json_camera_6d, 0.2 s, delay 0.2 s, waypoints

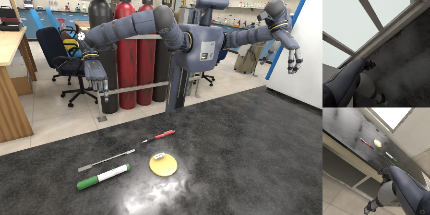R -250 -60 687, -9 85 53, 52 49 -70, 72, tips 15 -12 123, 15 105 124, 6 44 75, -10 41 66, -21 39 60. L 476 -171 667, -9 85 53, -52 -49 70, 96, tips 15 12 123, 21 -106 124, 4 -106 125, -13 -107 122, -28 -104 102. Camera 409, 9 -85 -53
{"right": {"position": [-0.250, -0.060, 0.687], "rotation": [0.851, -0.212, 0.481, 0.518, 0.490, -0.701], "gripper": 0.072, "thumb": [0.015, -0.012, 0.123], "index": [0.015, 0.105, 0.124], "middle": [0.006, 0.044, 0.075], "ring": [-0.010, 0.041, 0.066], "little": [-0.021, 0.039, 0.060]}, "left": {"position": [0.476, -0.171, 0.667], "rotation": [-0.851, 0.212, -0.481, -0.518, -0.490, 0.701], "gripper": 0.096, "thumb": [0.015, 0.012, 0.123], "index": [0.021, -0.106, 0.124], "middle": [0.004, -0.106, 0.125], "ring": [-0.013, -0.107, 0.122], "little": [-0.028, -0.104, 0.102]}}

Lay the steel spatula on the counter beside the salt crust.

{"right": {"position": [-0.240, -0.038, 0.654], "rotation": [0.851, -0.212, 0.481, 0.518, 0.490, -0.701], "gripper": 0.051, "thumb": [0.015, 0.003, 0.124], "index": [0.015, 0.089, 0.122], "middle": [0.006, 0.043, 0.075], "ring": [-0.010, 0.041, 0.066], "little": [-0.021, 0.039, 0.059]}, "left": {"position": [0.476, -0.171, 0.667], "rotation": [-0.851, 0.211, -0.481, -0.518, -0.490, 0.701], "gripper": 0.096, "thumb": [0.015, 0.012, 0.123], "index": [0.021, -0.106, 0.124], "middle": [0.004, -0.106, 0.125], "ring": [-0.013, -0.107, 0.122], "little": [-0.028, -0.104, 0.102]}}
